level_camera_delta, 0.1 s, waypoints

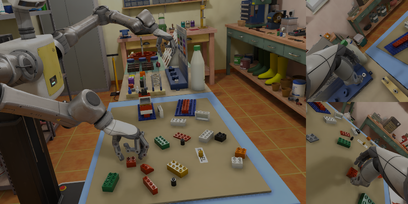R -120 473 717, 0 100 0, 100 0 8, 46, tips 13 20 134, 25 82 136, 7 82 136, -11 44 71. L 50 292 1444, 0 100 0, -99 0 17, 44, tips 14 -21 134, 26 -81 135, 7 -81 135, -11 -44 71. Base. Camera 520, -4 37 93, 100 9 0

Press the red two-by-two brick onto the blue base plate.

R500516500500500500501t500499500i500500500m500500500r500500499 L500500500500501500499t500500500i500499500r500500499 B501501500
